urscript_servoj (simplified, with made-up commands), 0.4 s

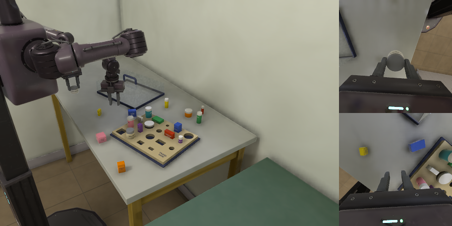R joints 97 23 -111 106 -71 1 131, 417 -60 114, 0 0 -100, 66 -75 0, 29. L joints 100 69 -119 122 -71 -7 46, 368 287 102, 0 0 -100, -100 9 0, 45. Torso joints 933. Base. Camera -250 -1097 771, 62 59 -51, 70 -72 2
right: servoj([1.6919, 0.3987, -1.9399, 1.8532, -1.2316, 0.0151, 2.2826])
right: rq_move(187)
left: servoj([1.7490, 1.1963, -2.0791, 2.1323, -1.2421, -0.1271, 0.8083])
left: rq_move(150)
set_torso([0.933])
set_base([0.000, 0.000, 0.0000])

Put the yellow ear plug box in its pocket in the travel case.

right: servoj([1.6777, 0.0957, -1.9322, 1.7102, -1.2117, 0.0554, 2.5416])
left: servoj([1.7502, 1.1954, -2.0780, 2.1333, -1.2434, -0.1260, 0.8105])
left: rq_move(154)
set_base([0.000, 0.000, 0.0002])
